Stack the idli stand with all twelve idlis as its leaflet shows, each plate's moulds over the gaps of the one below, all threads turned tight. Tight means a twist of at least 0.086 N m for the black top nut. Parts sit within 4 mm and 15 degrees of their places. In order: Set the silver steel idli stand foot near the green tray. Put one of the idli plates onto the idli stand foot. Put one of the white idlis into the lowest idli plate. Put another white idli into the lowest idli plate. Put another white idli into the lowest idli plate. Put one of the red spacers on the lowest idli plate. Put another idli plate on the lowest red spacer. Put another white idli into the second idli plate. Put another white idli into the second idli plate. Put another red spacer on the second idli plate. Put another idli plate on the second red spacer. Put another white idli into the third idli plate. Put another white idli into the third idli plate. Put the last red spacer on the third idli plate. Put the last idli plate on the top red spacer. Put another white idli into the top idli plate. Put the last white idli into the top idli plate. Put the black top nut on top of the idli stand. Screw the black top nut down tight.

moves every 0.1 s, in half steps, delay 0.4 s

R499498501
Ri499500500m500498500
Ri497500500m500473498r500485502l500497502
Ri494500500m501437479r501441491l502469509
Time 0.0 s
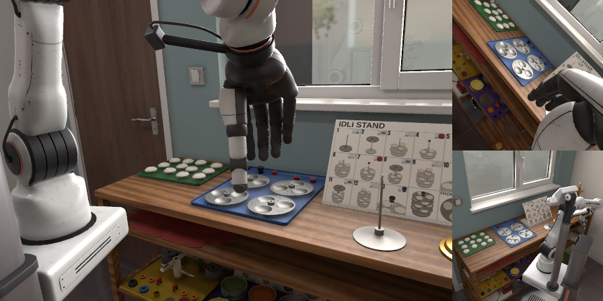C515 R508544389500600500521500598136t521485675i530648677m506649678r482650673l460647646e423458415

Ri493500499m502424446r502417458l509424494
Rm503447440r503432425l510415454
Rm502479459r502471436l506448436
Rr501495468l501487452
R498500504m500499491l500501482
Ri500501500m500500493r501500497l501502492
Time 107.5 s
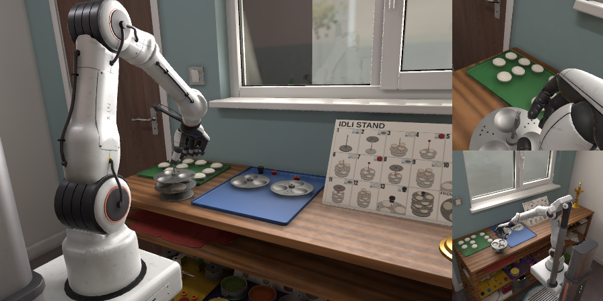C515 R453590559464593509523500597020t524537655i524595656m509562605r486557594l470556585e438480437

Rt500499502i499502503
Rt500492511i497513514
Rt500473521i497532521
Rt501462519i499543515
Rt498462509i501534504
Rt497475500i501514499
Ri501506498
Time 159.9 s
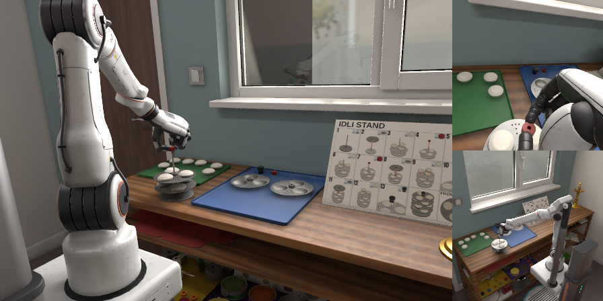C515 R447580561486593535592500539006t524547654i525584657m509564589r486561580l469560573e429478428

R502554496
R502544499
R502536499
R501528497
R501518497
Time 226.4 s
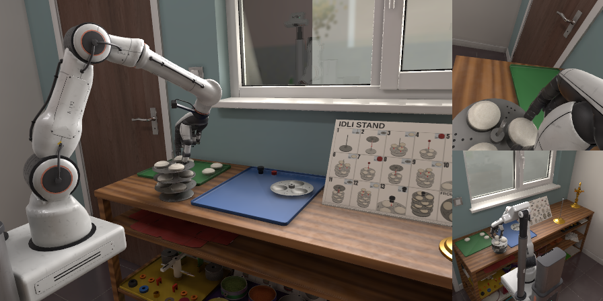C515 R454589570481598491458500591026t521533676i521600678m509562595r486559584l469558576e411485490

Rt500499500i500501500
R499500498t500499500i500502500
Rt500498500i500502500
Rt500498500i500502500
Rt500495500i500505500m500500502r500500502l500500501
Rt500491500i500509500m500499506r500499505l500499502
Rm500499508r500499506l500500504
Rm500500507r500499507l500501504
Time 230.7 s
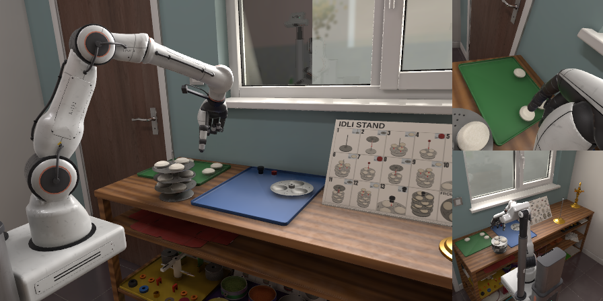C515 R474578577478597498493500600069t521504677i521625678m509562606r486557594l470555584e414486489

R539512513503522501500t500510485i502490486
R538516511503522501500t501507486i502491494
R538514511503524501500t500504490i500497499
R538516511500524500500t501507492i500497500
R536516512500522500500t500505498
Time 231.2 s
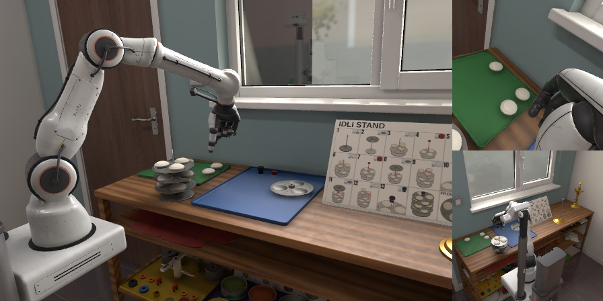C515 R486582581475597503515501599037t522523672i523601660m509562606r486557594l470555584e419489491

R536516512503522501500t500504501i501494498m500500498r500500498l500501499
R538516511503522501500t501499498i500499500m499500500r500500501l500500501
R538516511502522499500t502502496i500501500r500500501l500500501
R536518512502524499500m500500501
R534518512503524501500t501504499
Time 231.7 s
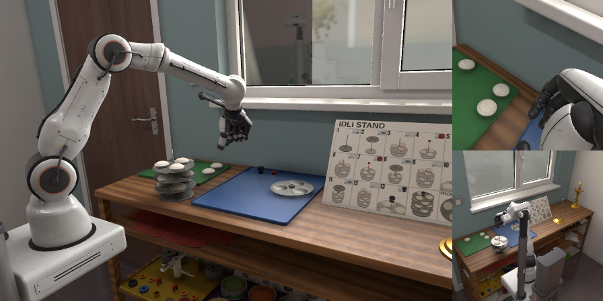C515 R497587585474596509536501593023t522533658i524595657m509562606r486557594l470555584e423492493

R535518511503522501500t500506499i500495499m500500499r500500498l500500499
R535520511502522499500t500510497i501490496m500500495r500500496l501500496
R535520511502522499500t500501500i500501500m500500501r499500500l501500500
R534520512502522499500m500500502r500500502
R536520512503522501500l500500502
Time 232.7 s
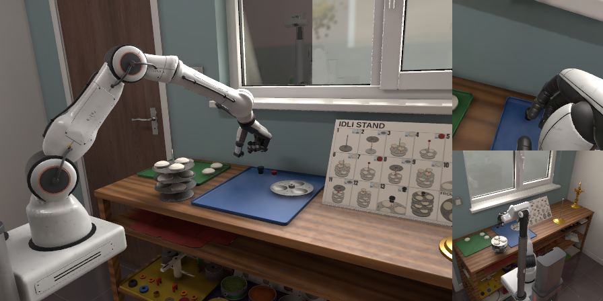C515 R518598592476595522571501571017t524539654i524594656m509561605r486557594l470555584e431499499

R533522510503522498500
R533522510503522498500
R533522510502522499500
R534524512502524499500
R531524511502524499500
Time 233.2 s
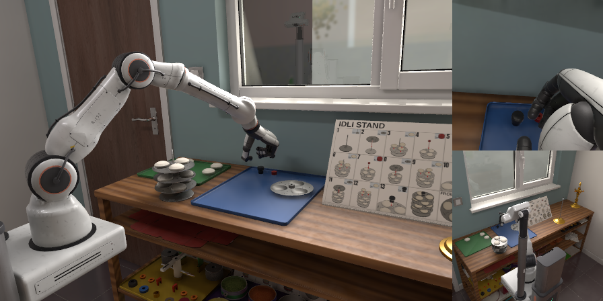C515 R527605596481594529584501554018t524539654i524594656m509561605r486557594l470555584e435504502

R528522511502522499500
R524518508502518499500
R519514507502514499500
R514512503501510497500
R511508502501508497500
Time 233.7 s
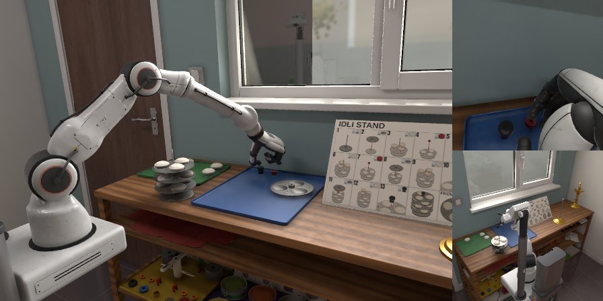C515 R537612600486593534593501535018t524539654i524594656m509561605r486557594l470555584e438510507

hold
R500500500
hold
hold
R500500500500506500500
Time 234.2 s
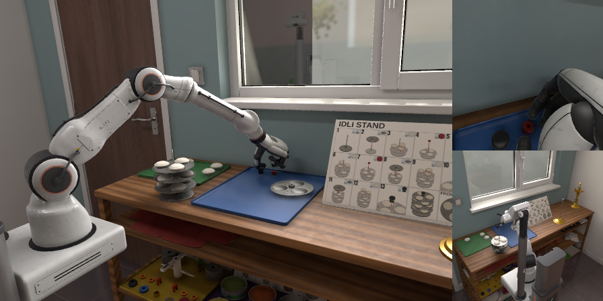C515 R542615601490593536597500525018t524539654i524594656m509561605r486557594l470555584e440514509

R504502500500512500500
R507502500500520500500
R510502501500526500500
R513504501499528498500
R515508502499526498500
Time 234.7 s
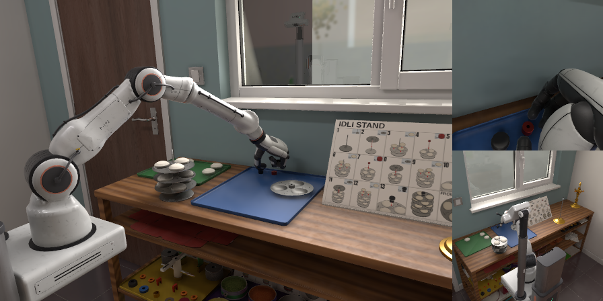C515 R542616602491593537597500522018t524539654i524594656m509561605r486557594l470555584e440514510

R512514504499518498500
R506522501
R502524499
R502518499
R499510498
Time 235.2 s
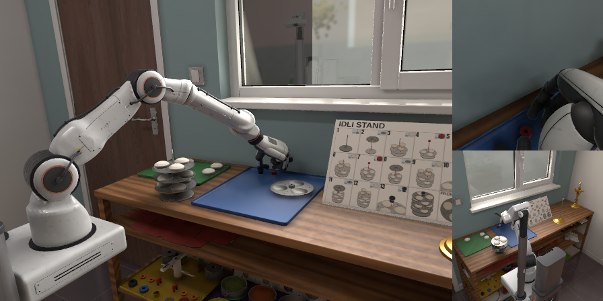C515 R546618602499593538600501501018t524539654i524594656m509561605r486557594l470555584e440516513

R499502498
hold
hold
Rt500505500i500499500
Rt500508500i500496500
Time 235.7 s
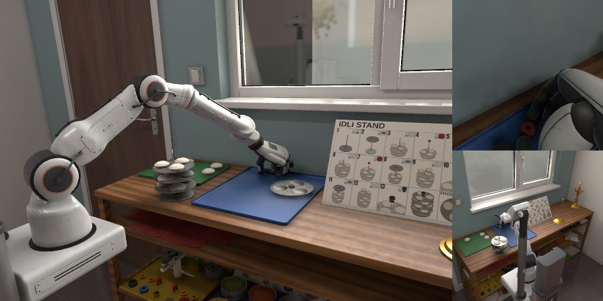C515 R547623602500593537600500499018t524539654i524594656m509561605r486557594l470555584e441519515

hold
Rt500502500i500496500
Ri500495500
Rt500500501
Rt500502500i500495500
Rt500503500i500495500
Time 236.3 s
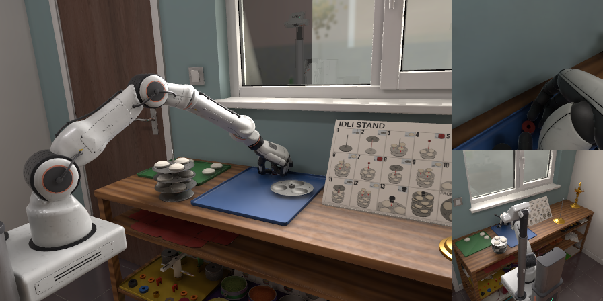C515 R547623603500593537600500499009t524546654i524591656m509561605r486557594l470555584e441519515

Rt500499500i500499500
Rt500501499i500498499m500500499r500500498l500500499
Rt501503498i501497498m500500496r500500496l501500496
Rm500500495r500500496
Rt501504499i501496499m500500495r500500496l501501496
Rt500504499m500500495r500500496l501501496
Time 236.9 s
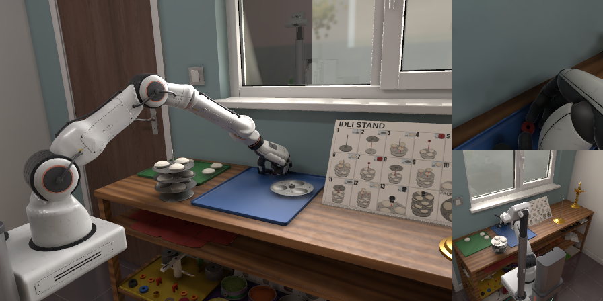C515 R547623603500593537600500499007t524546655i525586657m509561605r486557594l470555584e441519515

Rm500500496r500500496
Ri500497498m500500496r500501496l500501497
Rm500500496r499501496l500501497
hold
Rm500501497r499502498l500501498
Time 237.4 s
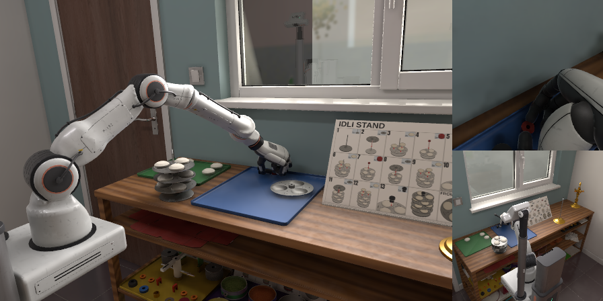C515 R547623603500593537600500499006t525547654i526586657m509562598r486557588l470556579e441519515

hold
hold
R497480499i501496498m500501500r500502499
R493464497t501507497i501494497
R473450487500490500500i501493497m500501499r500502498l500501499
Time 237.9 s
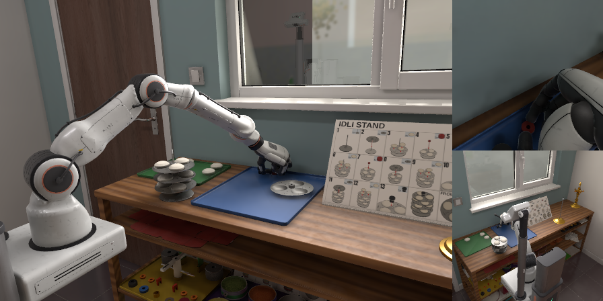C515 R547623603500593537600500499006t524547655i525586656m509562592r486558583l469558574e441519515

R449452476500480500500m500501498
R441456471500476500500r500501498l500501499
R443468474500476500500
R447474477501474502500
R447474477499474503500
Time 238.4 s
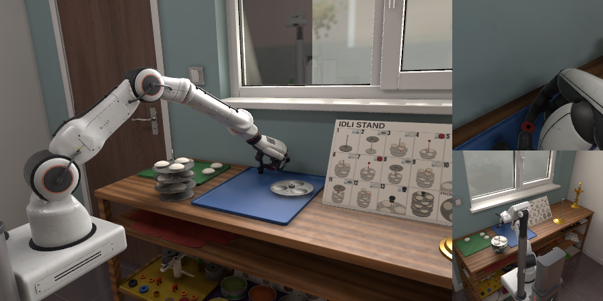C515 R543616601499593537600500504006t525547654i525585656m509564591r486561581l469559573e438515513

R447474477499474503500
R446476478499474503500
R443476474501472502500
R440472472501470502500
R436470470499468503500
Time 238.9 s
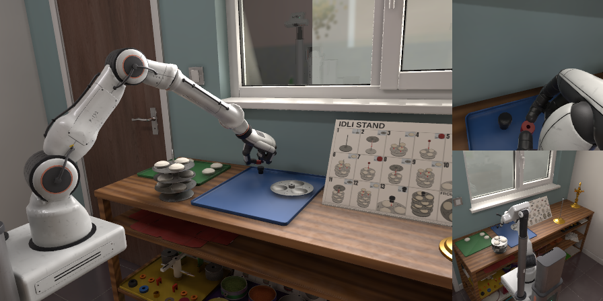C515 R528607594492593536597499526006t525547654i525585656m509564590r486561580l469560573e430501504

R429468467499464503500
R426466466502464503500
R424464466502462503500
R423466464499462503500
R423466464498462504500
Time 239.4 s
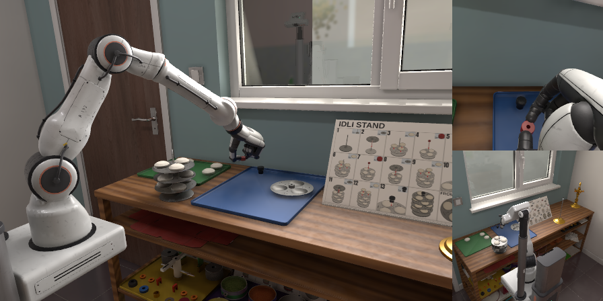C515 R512600587483593532586499550006t525547654i525585656m509564590r486561580l469560573e423492495

R423466464498462504500
R423466464499462503500
R421466465500462504500
R424466466499462506500
R423466464498462504500
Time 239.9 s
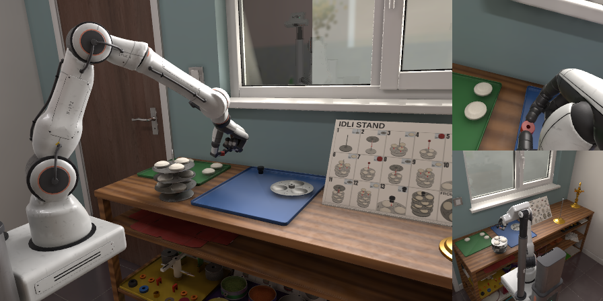C515 R491591577473593524565499576006t525547654i525585656m509564589r486561580l469560573e413485486

R423468464498462504500
R424466466498462504500
R426468466498462504500
R437472471499468503500
R457482480499478506500
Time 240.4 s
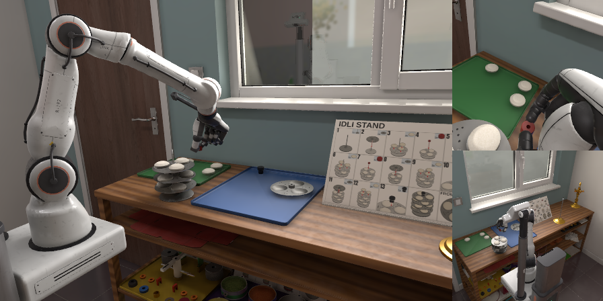C515 R469582568467593514536499593006t525547654i525585656m509564589r486561580l469560573e403481479

R476490489499488506500
hold
hold
hold
hold
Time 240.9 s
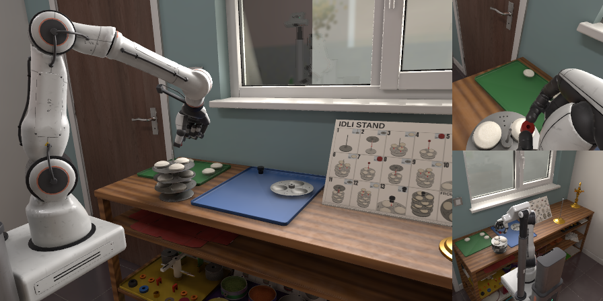C515 R454575560464593504510499599006t525547654i525585656m509564589r486561580l469560573e395479475

R493500500
R486502500
R475506502
R471508502
R477508501
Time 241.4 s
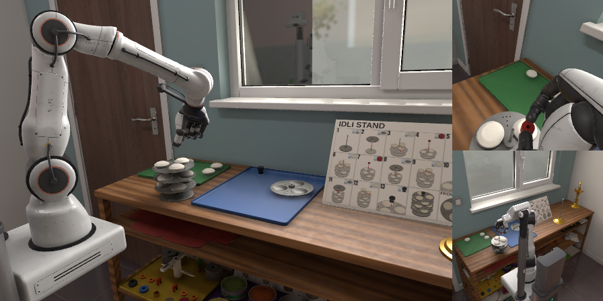C515 R453575560463593504509500600006t525547654i525585656m509564589r486561580l469560573e396479475

R487508499
R494504499
hold
hold
R502500499
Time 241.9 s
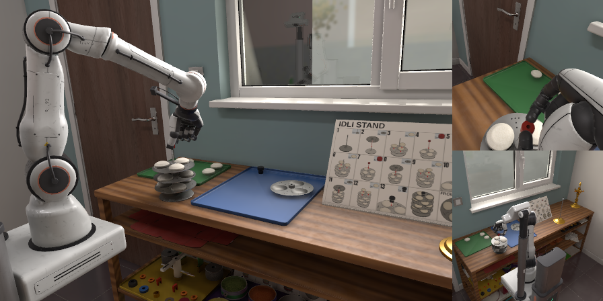C515 R447577561463593504509500600006t525547654i525585656m509564589r486561580l469560573e393478474

R503500498
hold
hold
hold
hold
hold
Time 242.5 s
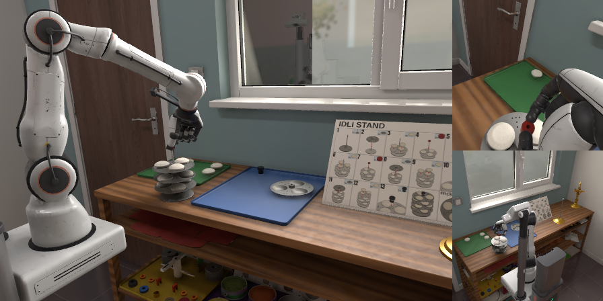C515 R447578561463593504509500600006t525547654i525585656m509564589r486561580l469560573e393478474

R500500500
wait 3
R499504498
R498508497
R498508497
R499506498
R500504500
hold
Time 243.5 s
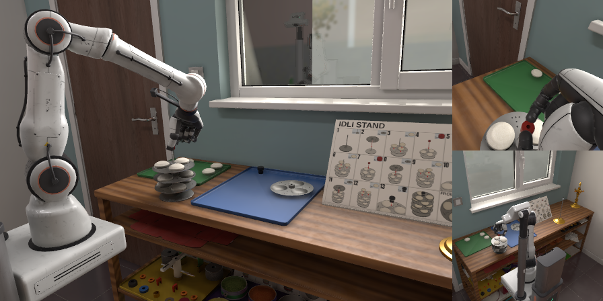C515 R447579561463593504509500600006t525547654i525585656m509564589r486561580l469560573e393478474

hold
hold
R499506498
R499516498t499506498
R499528498
R500536500
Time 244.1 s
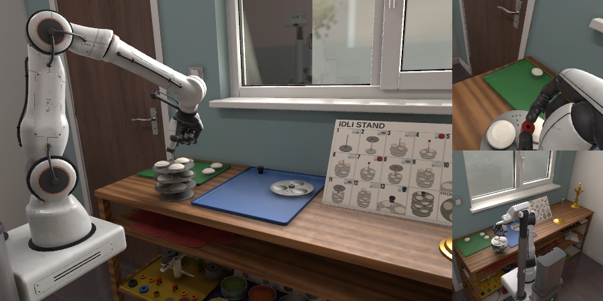C515 R447580561463593504509500600006t525547654i525585656m509564589r486561580l469560573e394478475

R499536498
R499528498
R501518497
R499512498
R499506498
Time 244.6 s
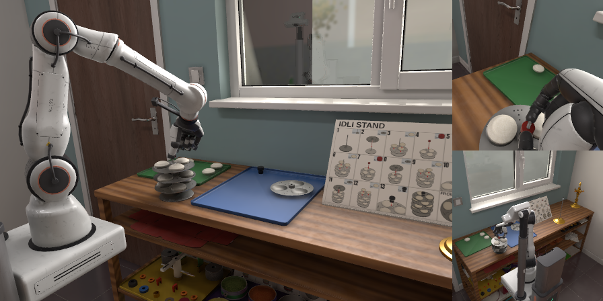C515 R447587561462593503509500600006t524548654i525585656m509564589r486561580l469560573e396479476

hold
hold
Rt501505498i501495498
Rt500502499i500498499
Rt500499500i500501500
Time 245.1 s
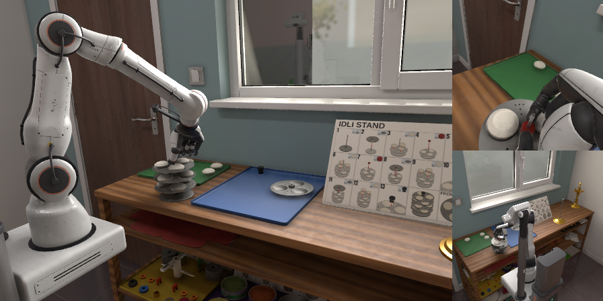C515 R447591560463593504509500600006t524548654i525585656m509564589r486561580l469560573e398479477

Rt500499500i500501500
Rt500498500i500502500
Rt500498500i500502500
Rt500495500i499505499m500499502r500499502l500499502
Rt500496500i499504500m500499508r500500505l500500504
Rm500497511r500497508l500499505
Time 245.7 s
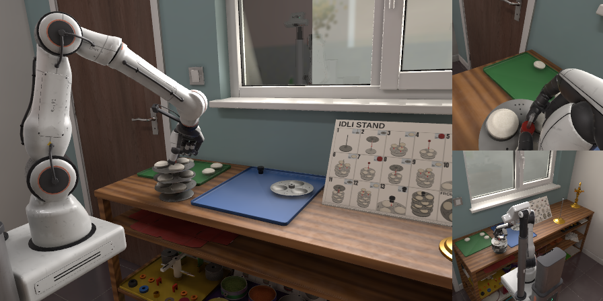C515 R447591560463593504509500600009t524546654i525587656m509564589r486561580l469560573e398479477

Rm500499510r500499504l501497508
R500496500m500500507r500496506l502496505
R500486500m500500503r500497505l501498504
R503470498m500500503l501500503
R518450495r500500503
R533438496r500501502
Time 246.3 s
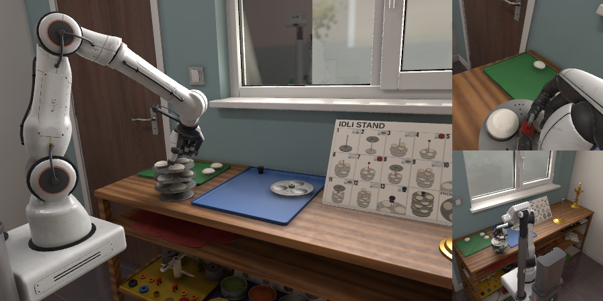C515 R447591560463593504509500600014t524541654i524592656m509561599r486559586l468558577e398479477

R530448495l500500501
R517464496
R506482498
hold
hold
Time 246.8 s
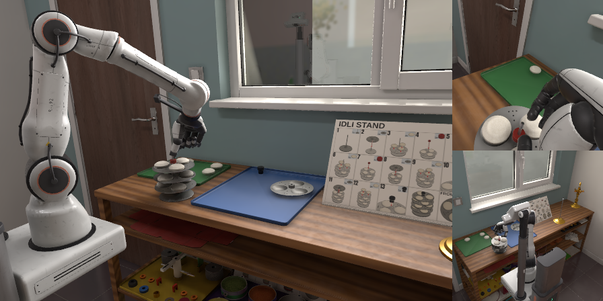C515 R451581560463593504510499600015t524541654i524592656m509562605r486556593l470556584e396479476

R513504499500504500500t500498500i500503500
R531510497500508500500
R558520494500516500500i500502500
R578526493500524500500
R589530491500528500500
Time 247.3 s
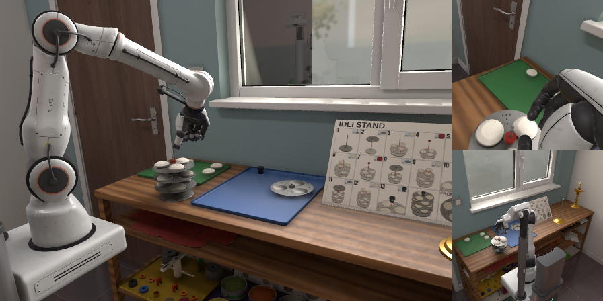C515 R453577560463593504509500600015t524541654i524592656m509562605r486557594l470556585e397479476

R593532490499528498500
R592532489501528497500
R593532490501528497500
R593532490501530497500
R592532491501530497500
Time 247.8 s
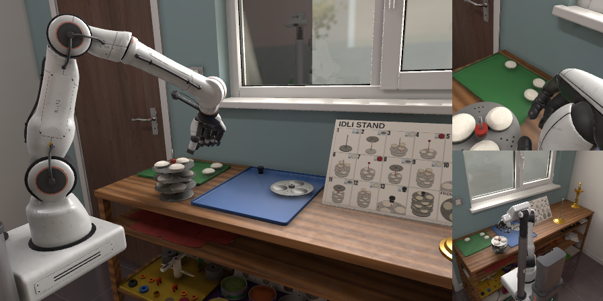C515 R470583559463592510526500597018t524539654i524595656m509562605r486557594l470556585e405481479

R592532491500528496500
R593532490500528496500
R592532491501530497500
R592532491501530497500
R592530491500530496500
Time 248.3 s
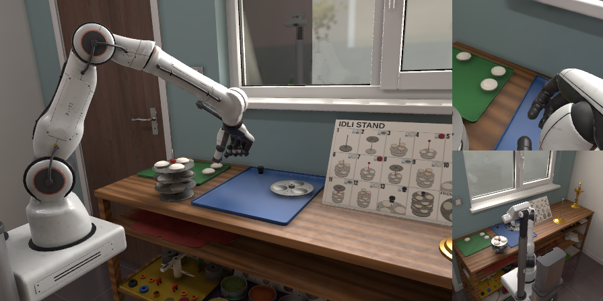C515 R496592557466592519550501587018t524539654i524595656m509562605r486557594l470556585e419487481

R593530493500530496500
R594530492501530494500
R592530491501528494500
R589530491500528496500
R584528494500528496500
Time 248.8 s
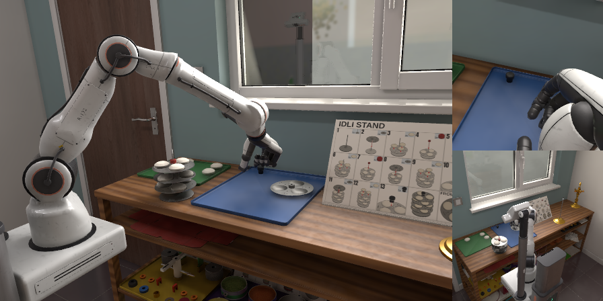C515 R522601555471592526571502571018t524539654i524595656m509562605r486557594l470556585e433495483

R563520495500522496500
R538510497500514496500
R519502500500508496500
hold
hold
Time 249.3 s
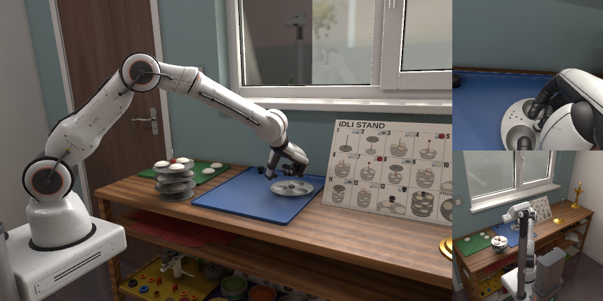C515 R547611553479592532586502550018t524539654i524595656m509562605r486557594l470556585e445506486

hold
hold
hold
R496496500
hold
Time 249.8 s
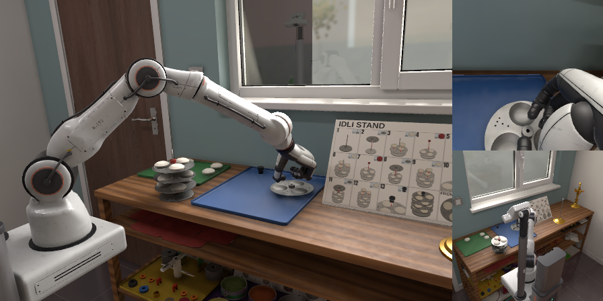C515 R553612553483593533589501545018t524539654i524595656m509562605r486557594l470556585e447508486

hold
R498496501
hold
R500498500
R503504501502504499500
R509510504502506499500
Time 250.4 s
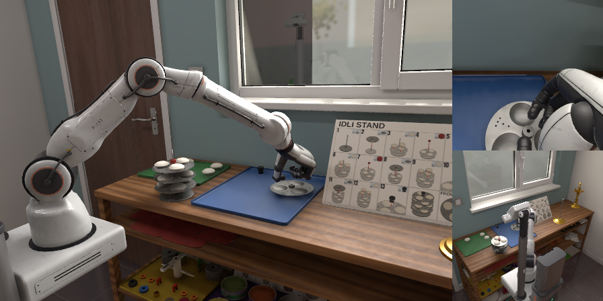C515 R553612553483593533590500545018t524539654i524595656m509562605r486557594l470556585e447508486

R510518505500506500500
R509524504500504500500
R503526501
R502520499
R499516498
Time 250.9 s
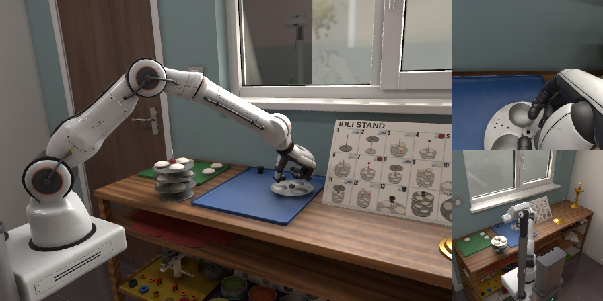C515 R554613554484593534590500543018t524539654i524595656m509562605r486557594l470556585e447509487

R497514499
R497506499
R497500499
hold
Rt500499501
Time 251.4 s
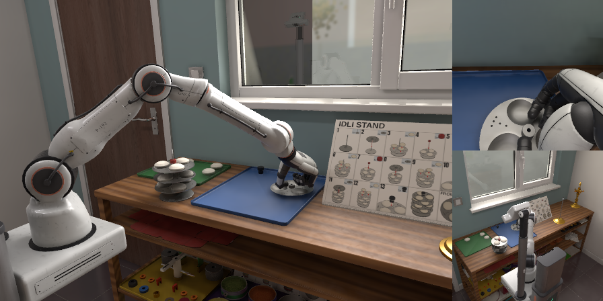C515 R556620554484593534591500541018t524539654i524595656m509562605r486557594l470556585e450512488

Rt500503501i500498501
Rt500505500i500496500
Ri500495500
Ri500495500
Ri500495500
Rt500501500i501496500
Rt500502500i501495500
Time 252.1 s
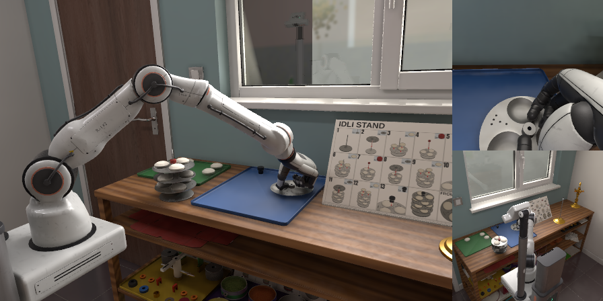C515 R556621554485593534591500541013t524543654i525592656m509562605r486557594l470556585e450513488

Rt500503501
Rt500499501i500496501
Rt500504499i500496498m500500499r500500499l501500499
Rt501509496i502491495m500500496r500500496l501500496
Rt501514494i502488493m500499495
